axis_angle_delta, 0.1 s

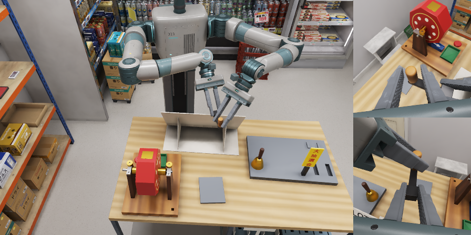R 650 88 343, 77 10 -63, 6 -100 -8, 23. L 724 89 361, 37 -56 -74, -83 -56 1, 37. Base. Camera 1493 -164 1216, -69 6 -72, 12 99 -3

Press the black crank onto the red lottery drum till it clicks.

right position: 0.0 0.0 0.0; rotation: 0.59 -0.80 -0.09 0.2; gripper: 0.0
left position: -0.5 0.7 0.9
base: 0.0 0.0 0.0
